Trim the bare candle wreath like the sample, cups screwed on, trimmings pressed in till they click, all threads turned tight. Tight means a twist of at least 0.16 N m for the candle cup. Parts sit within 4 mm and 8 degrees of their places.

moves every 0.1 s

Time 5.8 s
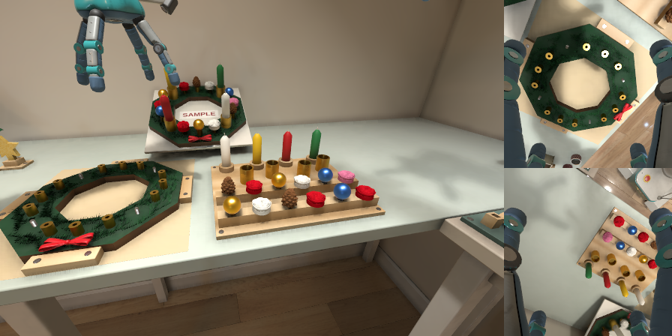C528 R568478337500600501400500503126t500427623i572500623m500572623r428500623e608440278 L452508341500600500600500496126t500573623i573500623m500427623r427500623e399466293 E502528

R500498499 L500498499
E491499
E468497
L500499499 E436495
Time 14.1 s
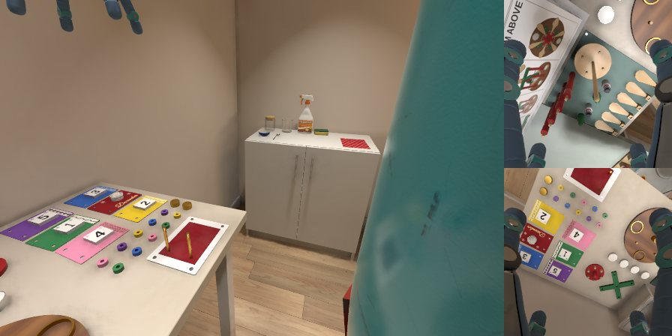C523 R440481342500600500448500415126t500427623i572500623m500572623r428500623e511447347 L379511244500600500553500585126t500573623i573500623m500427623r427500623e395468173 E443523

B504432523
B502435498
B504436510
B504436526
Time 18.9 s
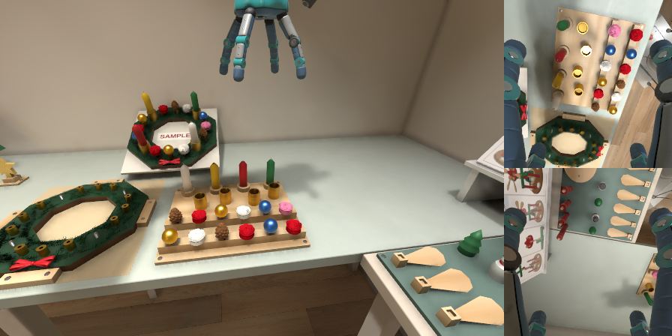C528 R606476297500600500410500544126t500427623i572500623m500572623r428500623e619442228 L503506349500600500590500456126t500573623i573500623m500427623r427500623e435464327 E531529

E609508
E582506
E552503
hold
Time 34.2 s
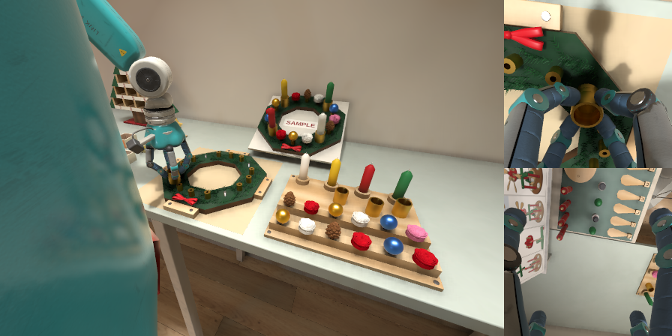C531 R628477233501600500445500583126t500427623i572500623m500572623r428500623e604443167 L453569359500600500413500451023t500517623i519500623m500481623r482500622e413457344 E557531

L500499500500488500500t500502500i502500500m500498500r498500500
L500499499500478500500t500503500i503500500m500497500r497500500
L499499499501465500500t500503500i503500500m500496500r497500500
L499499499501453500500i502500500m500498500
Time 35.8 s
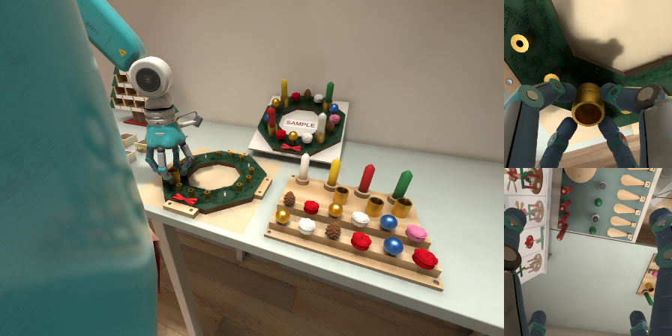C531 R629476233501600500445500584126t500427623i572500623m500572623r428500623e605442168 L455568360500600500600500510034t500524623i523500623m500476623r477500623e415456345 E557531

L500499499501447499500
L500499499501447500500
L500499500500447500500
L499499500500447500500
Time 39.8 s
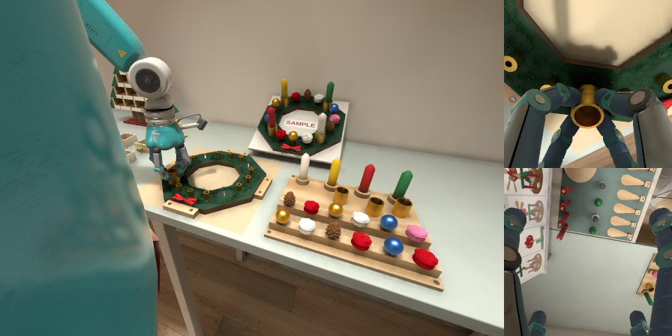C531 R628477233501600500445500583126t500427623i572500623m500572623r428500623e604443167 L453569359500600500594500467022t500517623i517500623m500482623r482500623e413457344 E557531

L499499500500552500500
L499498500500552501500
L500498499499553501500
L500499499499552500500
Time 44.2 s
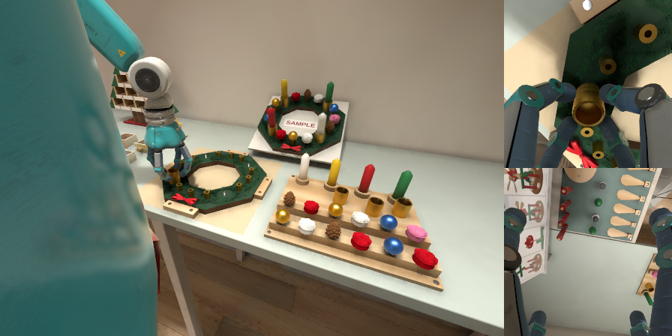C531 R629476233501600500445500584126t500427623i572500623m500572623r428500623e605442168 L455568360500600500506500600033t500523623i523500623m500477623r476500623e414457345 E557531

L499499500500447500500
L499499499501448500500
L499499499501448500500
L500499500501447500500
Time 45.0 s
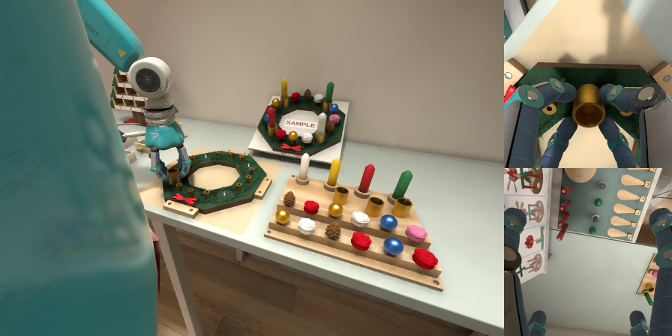C531 R629476233501600500445500584126t500427623i572500623m500572623r428500623e605442168 L455569360500600500407500536033t500523623i523500623m500477623r476500623e414457345 E557531

hold
hold
hold
L500499499500502500500t500496500i496500500m500504500r504500500
L500499499500503500500
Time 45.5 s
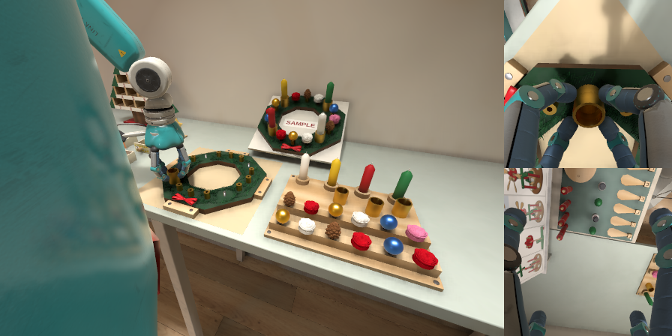C531 R629476233501600500445500584126t500427623i572500623m500572623r428500623e605442168 L455569360500600500407500537029t500521623i522500623m500478623r478500623e414457345 E557531

L500499500500506500500t500496500i495500500r504500500
L499499500500510500500t500496500i495500500m500504500r505500500
L499499500500514500500t500501500i495500500m500504500r505500500
L500499499500520500500t500499500i499500500m500499500r501500500
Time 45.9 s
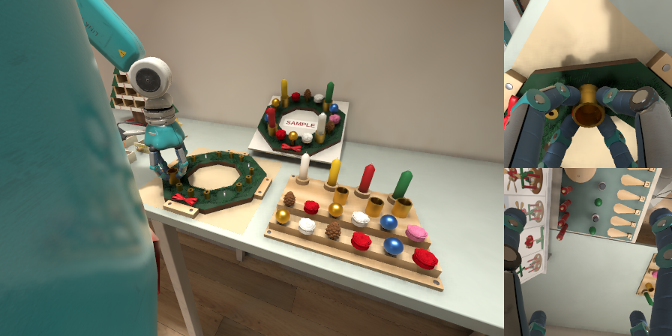C531 R629476233501600500445500584126t500427623i572500623m500572623r428500623e605442168 L455569360500600500413500550025t500519623i518500624m500481623r480500624e414457345 E557531

L500499499500533500500t500495498i493500497m500506497r507500497
L499499499500545500500t500490496i486500493m500513494r514500493
L499499500499551500500t500487494i482500490m500517491r519500490
L500498500499552500500m500516492
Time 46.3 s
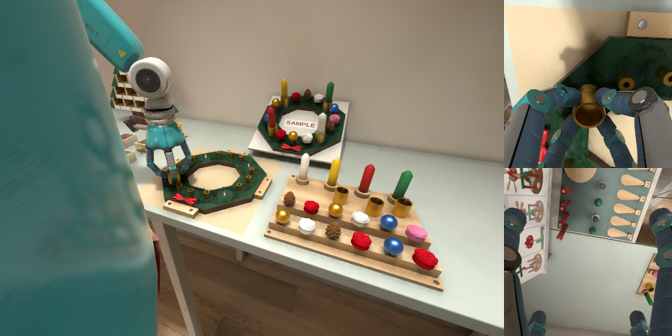C531 R628477233501600500445500583126t500427623i572500623m500572623r428500623e604443167 L453569359500600500466500594022t500518623i517500623m500482622r481500623e412458344 E557531

L500498500500552500500t500492496i489500494m500510495r513500494
L500498499500552500500
L500498499500552500500
L500498500500552500500
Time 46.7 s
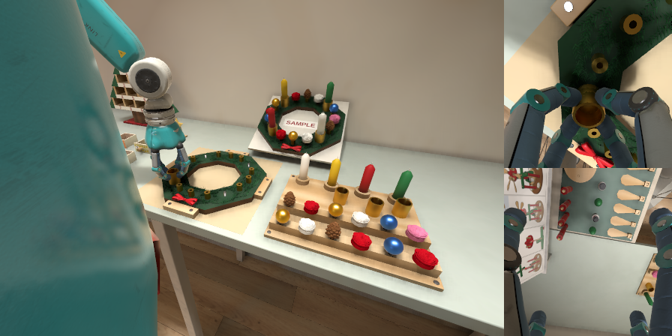C531 R628477233501600500445500583126t500427623i572500623m500572623r428500623e604443167 L453569359500600500543500590023t500518623i517500623m500482622r481500623e412458344 E557531

L499498500499551500500
L499498500499552500500
L500498499500552500500
L500498499500552500500
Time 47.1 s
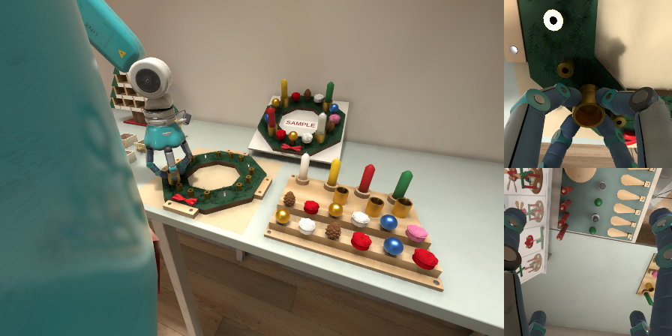C531 R628477233501600500445500583126t500427623i572500623m500572623r428500623e604443167 L453569359500600500594500534023t500518623i517500622m500482622r481500623e412458344 E557531

L499498499500552500500
L499498500500552500500
L499498500499552501500
L499498499499552501500
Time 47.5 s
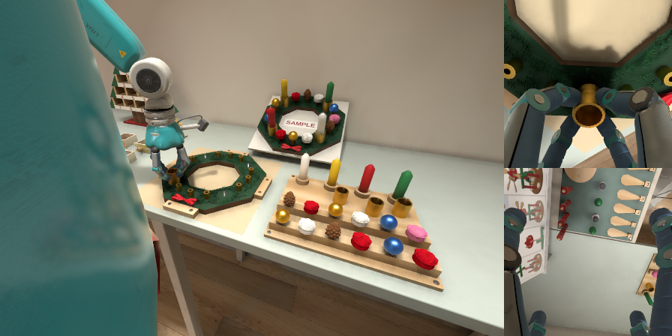C531 R629476233501600500445500584126t500427623i572500623m500572623r428500623e605442168 L455569360499600500590500457023t500518623i517500622m500482622r481500623e414457345 E557531

L499498499500552500500
L499498499500552500500
L499498499499552500500
L499498499499552500500
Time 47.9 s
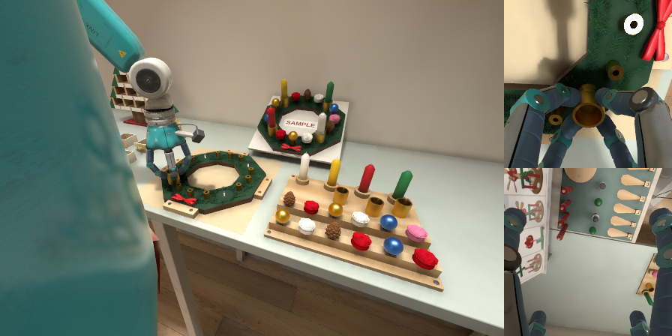C531 R629476233501600500445500584126t500427623i572500623m500572623r428500623e605442168 L455569360500600500534500406023t500518623i517500622m500482622r481500623e414457345 E557531

L499498500500552500500
L499498500500552500500
L500498499500552500500
L500498499500552500500
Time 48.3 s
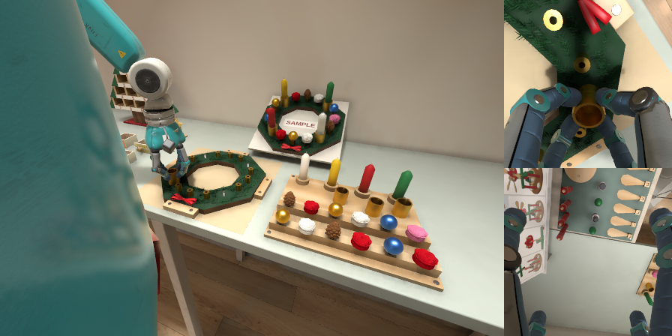C531 R629476233501600500445500584126t500427623i572500623m500572623r428500623e605442168 L455569360500600500458500409023t500518623i517500622m500482622r481500623e414457345 E557531

L500498500500552500500
L500498500499549501500
L500498500500531501500
L500498500500511500500t500491496i489499495m500510496r513499494
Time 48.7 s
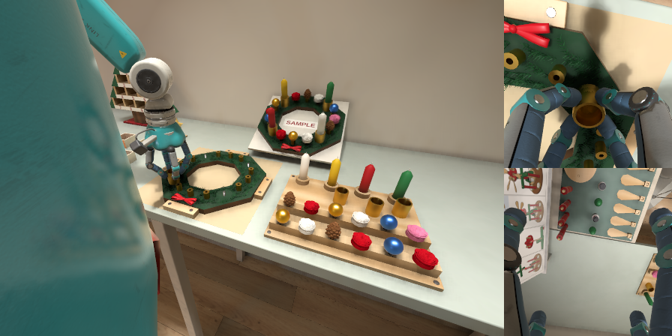C531 R628477233501600500445500583126t500427623i572500623m500572623r428500623e604443167 L453570359499600500416500446022t500518623i517500622m500482622r481500623e412458344 E557531

hold
hold
L500498499500499500500t500493497i492499497m500508497r510499496
L500498499500496500500t500498499i497500499m500503499r503500499
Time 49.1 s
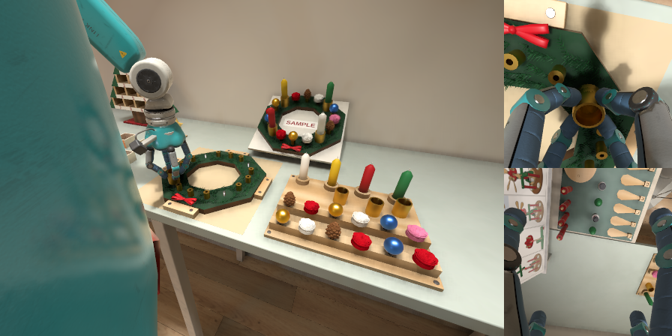C531 R628477233501600500445500583126t500427623i572500623m500572623r428500623e604443167 L453570359499600500416499445023t500518623i517500623m500482622r481500623e412458344 E557531

L499498499500488500500t500501500i501500500m500499500r499500500
L499498500500479500500t500502500i502500500m500498500r498500500
L499499500501465500500t500503500i503500500m500497500r497500500
L499499499501454500500
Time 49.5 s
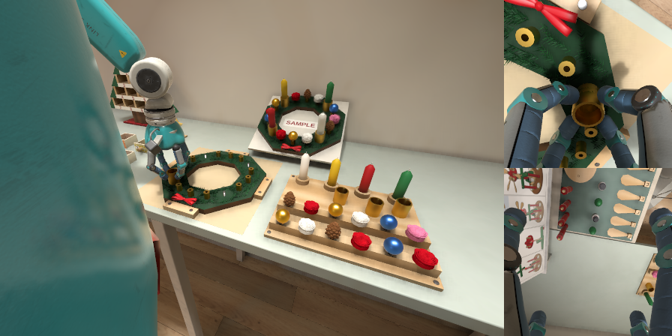C531 R629476233501600500445500584126t500427623i572500623m500572623r428500623e605442168 L455569360499600500445500416029t500521623i520500623m500479623r478500623e414457345 E557531

L500499499501449499500m500498500
L500499500501448499500t500501500i502500500
L499499500500447500500t500501500i502500500m500499500r499500500
L499499499500448500500t500501500i502500500m500499500
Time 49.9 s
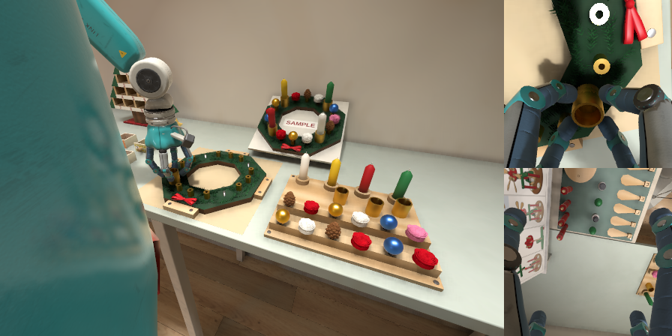C531 R629476233501600500445500584126t500427623i572500623m500572623r428500623e605442168 L455569360499600500520500402031t500522623i522500623m500478623r477500623e414457345 E557531

L499499499501448500500t500501500i502500500
L500499500501448500500
L500498500500447499500t500501500m500499500
L499499500500447499500
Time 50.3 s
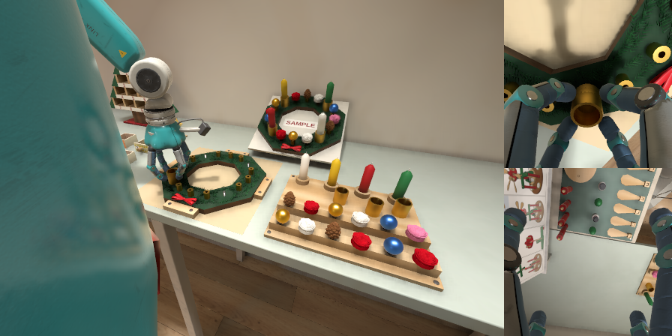C531 R629476233501600500445500584126t500427623i572500623m500572623r428500623e605442168 L455569360500600500578500438033t500523623i524500623m500477623r477500624e414457345 E557531

L499499500501448500500
L500499499501448500500
L500498499500448500500
L499499500500448500500
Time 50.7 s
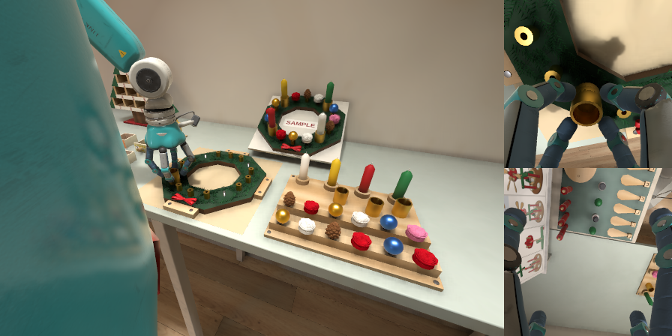C531 R629476233501600500445500584126t500427623i572500623m500572623r428500623e605442168 L455569360500600500599500511034t500524623i524500623m500476623r477500624e414457345 E557531

L499499500501448500500
L500499499501448500500
L500498499501448500500
L499499500501448500500
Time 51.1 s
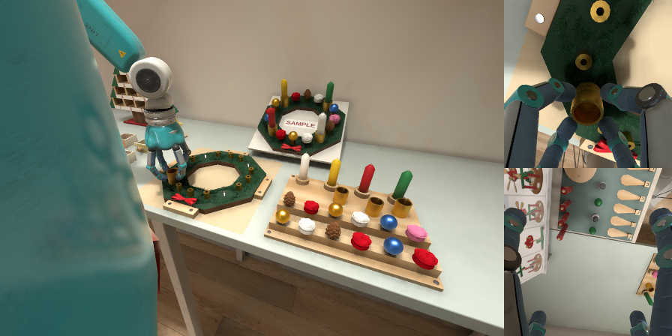C531 R629476233501600500445500584126t500427623i572500623m500572623r428500623e605442168 L455569360500600500554500584034t500524623i524500623m500476623r477500624e414457345 E557531

L499499500500447500500
L499499500500447499500
L500499500501448499500
L500499499501448500500
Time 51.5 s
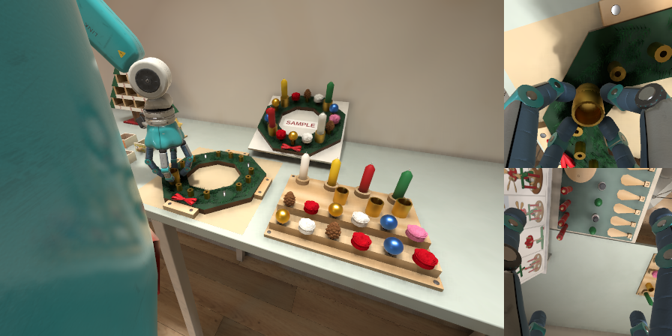C531 R629476233501600500445500584126t500427623i572500623m500572623r428500623e605442168 L455569360500600500478500598034t500524623i524500623m500476623r477500624e414457345 E557531

L500499499500448500500
L499499500500448500500
L499499500501447500500
L500498499501451500500
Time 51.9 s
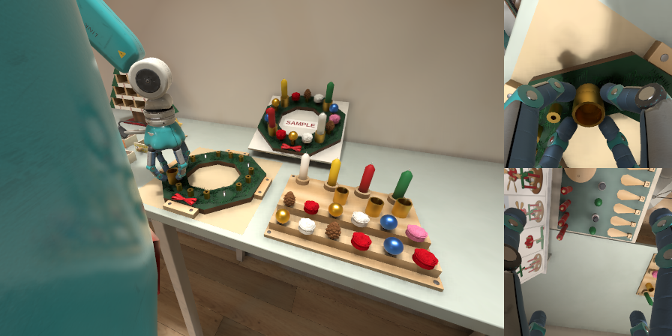C531 R629476233501600500445500584126t500427623i572500623m500572623r428500623e605442168 L455569360500600500415499553034t500524623i524500623m500476623r477500624e414457345 E557531

L500498499500470500500
L499499500500490500500
L499499500500498500500
hold
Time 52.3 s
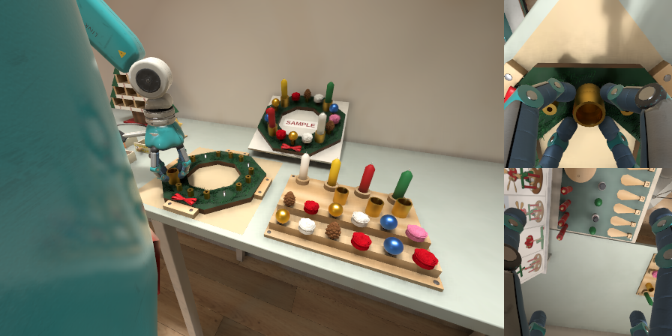C531 R629476233501600500445500584126t500427623i572500623m500572623r428500623e605442168 L455569360499600500407499537034t500524623i524500623m500476623r477500624e414457345 E557531

Lt500496500i496500500m500503500r505500499
L500499500500502500500i495500500m500504500r506500499
L500499500500503500500t500496500r506500500
L500499500500506500500t500496500i495500500m500504500r505500500
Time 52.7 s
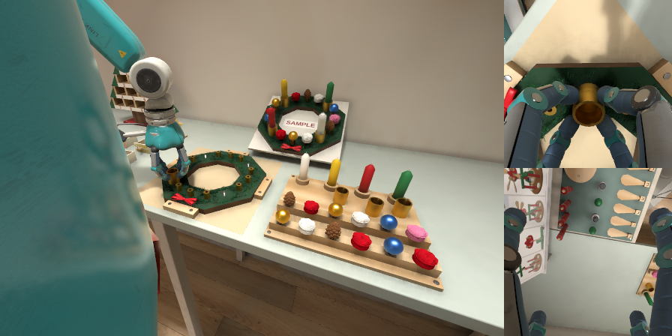C531 R629476233501600500445500584126t500427623i572500623m500572623r428500623e605442168 L455569360499600500409499540027t500520623i520500623m500480623r481500624e414457345 E557531

L499499499500510500500t500497500i495500500m500504500r499500500
L499499499500514499500t500501500i500500499m500504500
L500499499500520500500t500497499i496500498m500503499r506500498
L500499500500533500500t500492497i490500496m500508496r514500495
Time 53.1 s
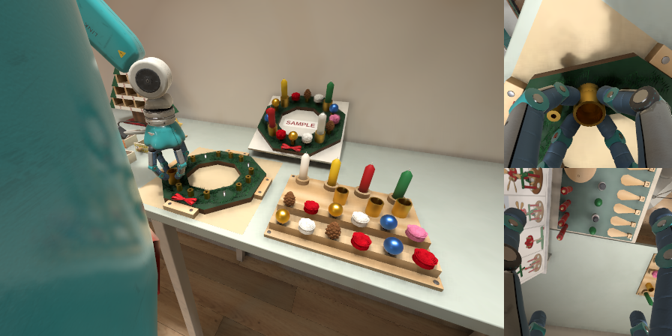C531 R629476233501600500445500584126t500427623i572500623m500572623r428500623e605442168 L455569360499600500423499564024t500520623i518500623m500482623r481500623e414457345 E557531

L500499500499545500500t500489495i487500494m500512494r517500493
L499499500499550500500i486500494
L499499500500551500500
L500499499500552500500m500512494
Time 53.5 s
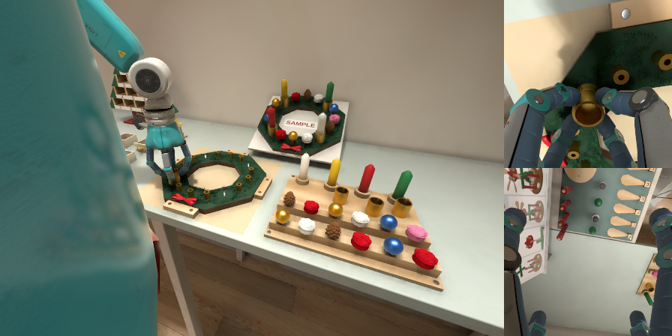C531 R629476233501600500445500584126t500427623i572500623m500572623r428500623e605442168 L455569360500600500487500599022t500518623i518500623m500482623r482500623e414457345 E557531

L500499499500552500500r516500493
L500499500499552500500t500490495i485500493m500513494r516500492
L500499500499552500500
L500499500500552500500
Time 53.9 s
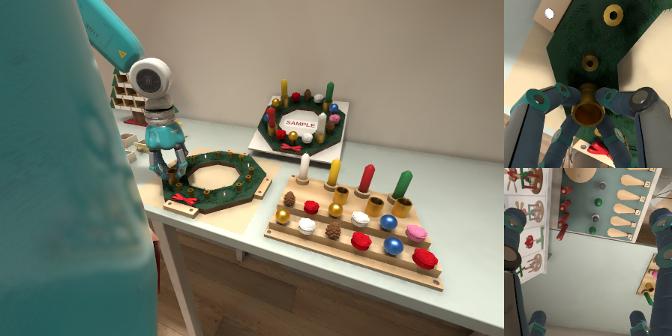C531 R629476233501600500445500584126t500427623i572500623m500572623r428500623e605442168 L455569360500600500561500579022t500518623i518500623m500482622r482500623e414457345 E557531

L500499499500552500500
L500499499500552500500
L500499500500551500500
L499499500499552500500
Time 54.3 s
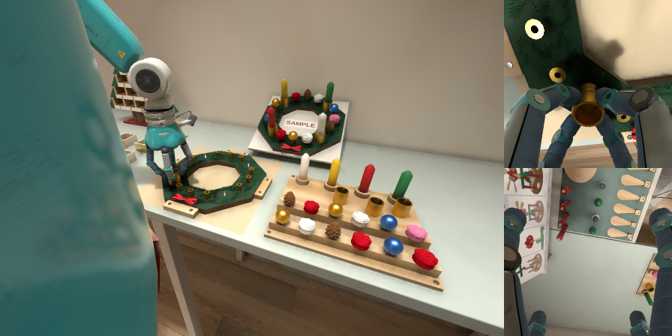C531 R628477233501600500445500583126t500427623i572500623m500572623r428500623e604443167 L453570359500600500599500514022t500518623i518500623m500482623r482500623e412458344 E557531

L499499500499552501500t500490495m500514493
L500499500500551501500t500489495i484501492r517501492
L500499499500552500500i484501492
L499499499499552500500i484501492m500515492r518501491
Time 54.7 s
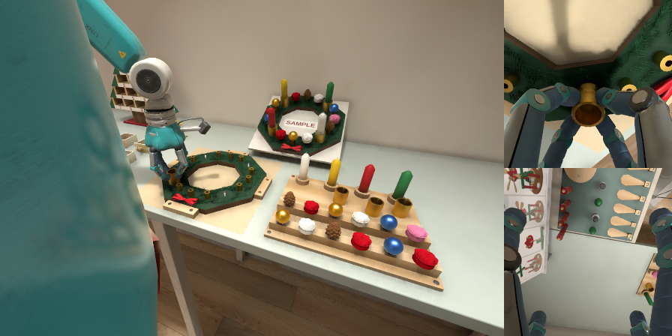C531 R629476233501600500445500584126t500427623i572500623m500572623r428500623e605442168 L455569360500600500580500440022t500518623i518500623m500482622r482500623e414458345 E557531

L499499499499552500500
L499499500499552500500i483501492r518501491
L499499500500552500500i483501492r518501491
L499499500500552500500i483501492r518501491
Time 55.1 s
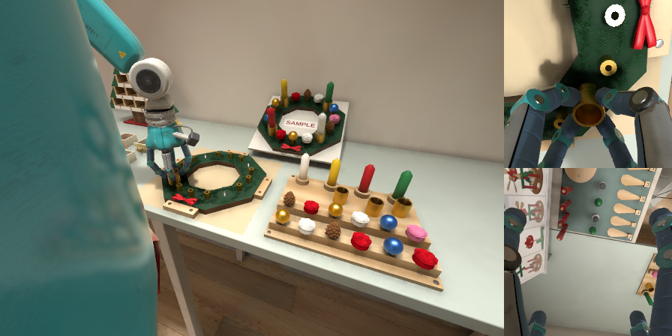C531 R629476233501600500445500584126t500427623i572500623m500572623r428500623e605442168 L455569360500600500515500401022t500518623i518500623m500483622r482500623e414457345 E557531

L499499499500552500500i483501492r518501491
L499499499500552501500
L499499500499551501500
L499499500499552500500
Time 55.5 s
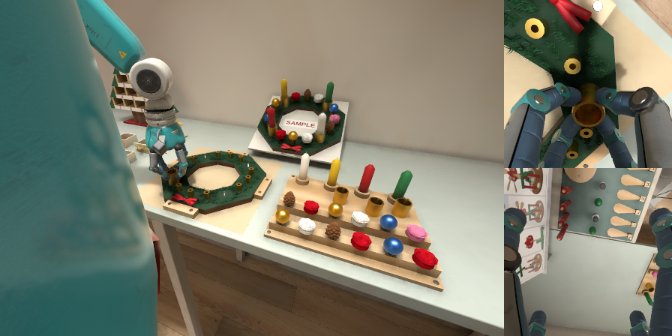C531 R629476233501600500445500584126t500427623i572500623m500572623r428500623e605442168 L455569360499600500449500414022t500518623i517500623m500483622r482500623e414458345 E557531

L499499500500549500500
L499498500500530500500
L500498499500511500500
hold
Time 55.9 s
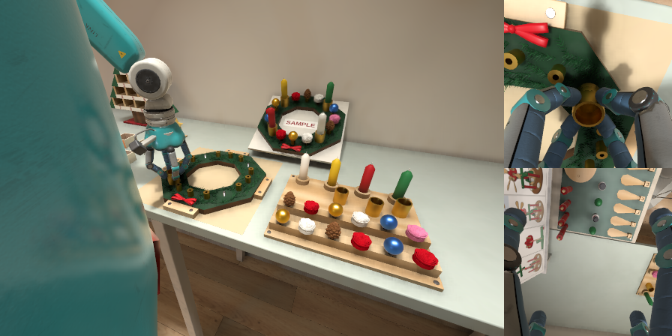C531 R629476233501600500445500584126t500427623i572500623m500572623r428500623e605442168 L455569360500600500416500447022t500518623i517500623m500483622r482500623e414457345 E557531

hold
L499499500500498500500t500491496i487501494m499511494r514501493
L499499500500496500500t500497499i496500498m500504498r505500498
L500498500500488500500t500501500i501500500m500499500r499500500
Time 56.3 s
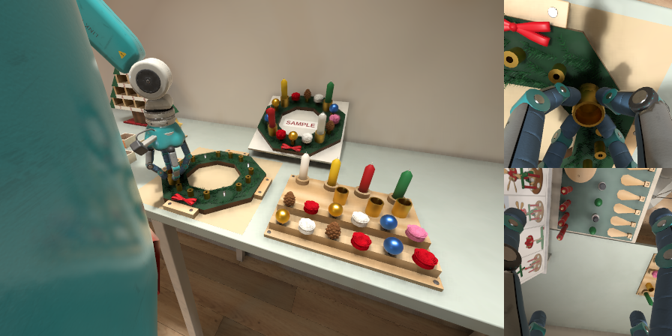C531 R629476233501600500445500584126t500427623i572500623m500572623r428500623e605442168 L455569360500600500418500442024t500519623i518500623m500482622r481500623e414457345 E557531

L500499500500479500500t500502500i502500500m500498500r498500500
L499499500501466500500t500503500i503500500m500497500r497500500
L499499499501454500500t500503500i503500500m500497500r497500500
L500499499501450500500
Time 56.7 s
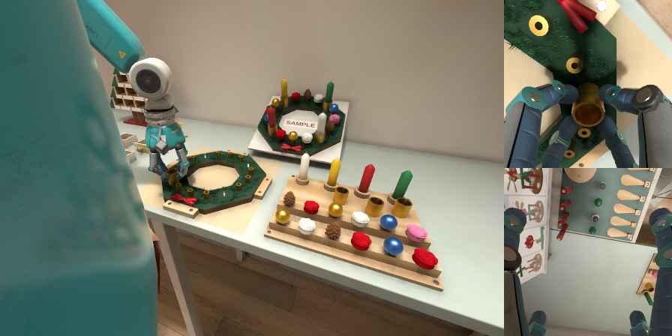C531 R629476233501600500445500584126t500427623i572500623m500572623r428500623e605442168 L455569360499600500462500407030t500522623i521500623m500479622r478500624e414457345 E557531

L500499499500449499500i502500500m500498500r497500500
L499499500500449499500i502500500
L499498500501449500500m500498501
L500499500501449500500
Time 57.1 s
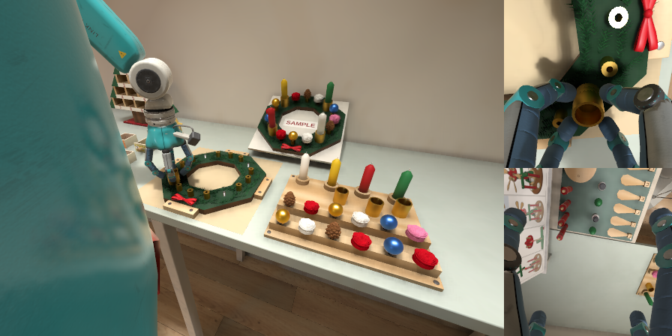C531 R629476233501600500445500584126t500427623i572500623m500572623r428500623e605442168 L455569360499600500537500407033t500523623i523500623m500477623r476500624e414457345 E557531

L500499500501449500500
L499499500500449500500t500501500
L499499499500449499500
L500499499501449499500
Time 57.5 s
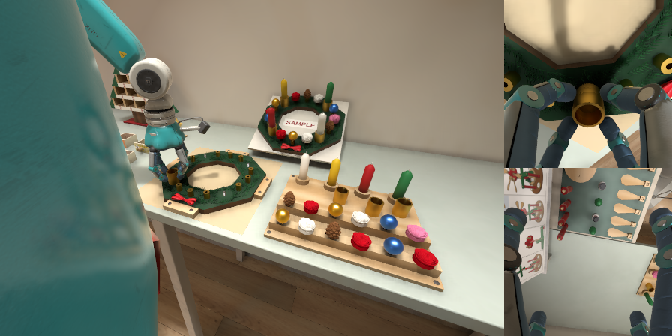C531 R629476233501600500445500584126t500427623i572500623m500572623r428500623e605442168 L455569360500600500591500459034t500524623i524500623m500476623r476500624e414458345 E557531

L500498499501449500500
L499498500500449500500
L499499500500449500500
L500499500501449500500
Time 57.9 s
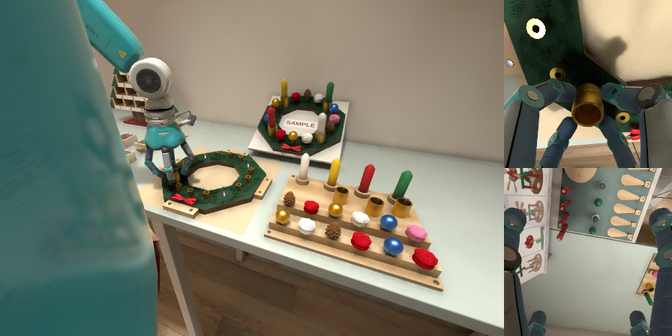C531 R629476233501600500445500584126t500427623i572500623m500572623r428500623e605442168 L455569360500600500594500535034t500524623i524500623m500476623r476500624e413457345 E557531

L500499499501449500500
L499499499501449500500
L499499500501449500500
L500499500500449500500
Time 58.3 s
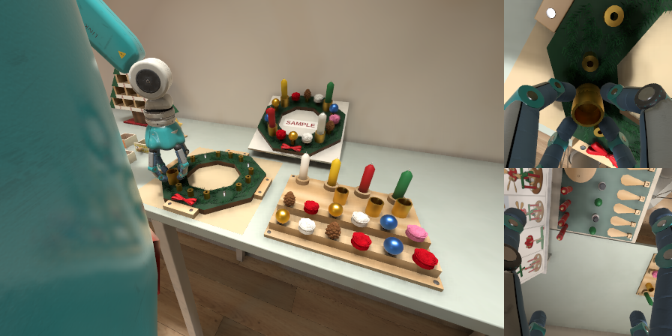C531 R629476233501600500445500584126t500427623i572500623m500572623r428500623e605442168 L455569360499600500543500590034t500524623i524500623m500476623r476500624e413458345 E557531

L500499500500449499500
L499499500501448499500
L499499499501449500500
L500498499500449500500
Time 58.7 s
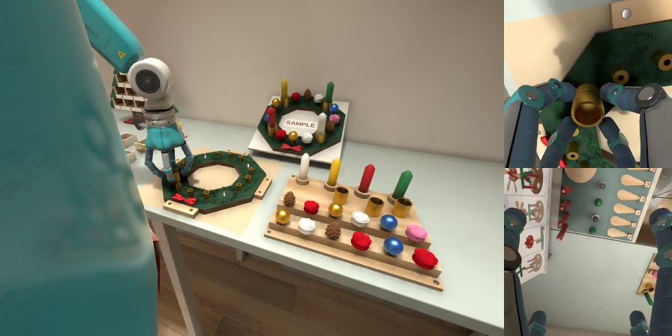C531 R629476233501600500445500584126t500427623i572500623m500572623r428500623e605442168 L455569360500600500468500595034t500524623i524500623m500476623r476500624e413458345 E557531

L500499500500449500500
L499499500501449500500
L499499499501452500500
L500498500500470500500
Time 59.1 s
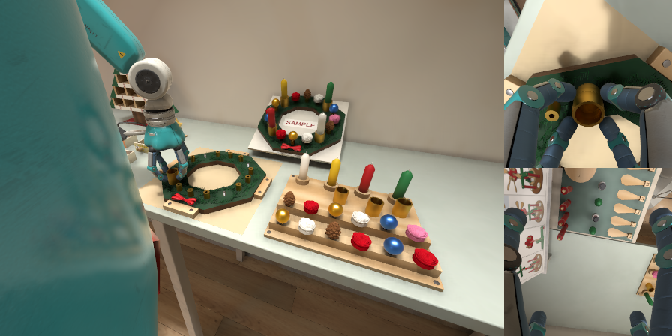C531 R629476233501600500445500584126t500427623i572500623m500572623r428500623e605442168 L455569360500600500417499555034t500524623i524500623m500476623r476500624e413458345 E557531

L500499500500489500500
hold
hold
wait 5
L499499500500501500500t500495500i495500500m500506500r506500500
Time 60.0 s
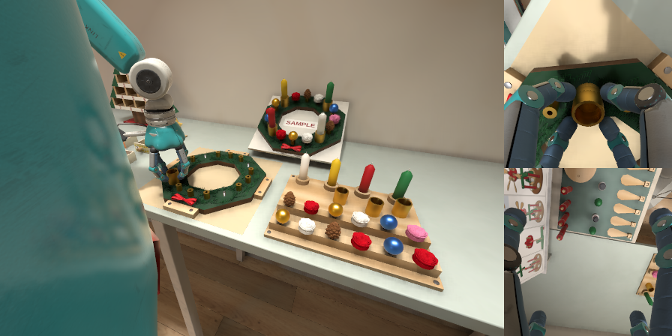C531 R629476233501600500445500584126t500427623i572500623m500572623r428500623e605442168 L455569360499600500412499547034t500524623i524500623m500476623r476500624e413458345 E557531

L499499500500503500500
L499499499500506500500t500495500i495500500m500506500r506500500
L499499499500510500500t500495500i494500500m500506500r506500500
L499499500500514500500t500498499i498500499m500503499r503500499
